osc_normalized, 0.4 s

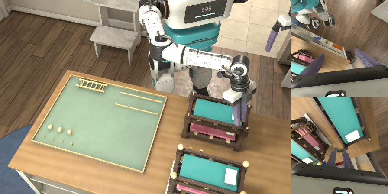R 636 -48 246, 32 9 -94, -28 96 0, 22. L 380 280 333, 0 0 -100, 0 100 0, 128. Base. Camera 1118 -607 1235, -57 19 -80, 31 95 0

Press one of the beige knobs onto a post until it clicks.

[0.091, 0.223, -0.101, 0.002, -0.004, 0.111, 0.84, 0.000, 0.000, 0.000, 0.000, 0.000, 0.000, -1.00, 0.000, 0.000, 0.000]
